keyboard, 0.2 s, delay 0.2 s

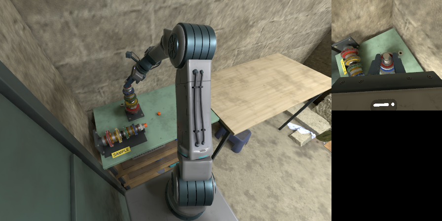R -216 483 619, -71 71 -2, -3 0 100, 28. Camera 745, 0 75 66, 100 0 0

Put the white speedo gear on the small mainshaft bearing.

> d37 f4 s1 e1 z21
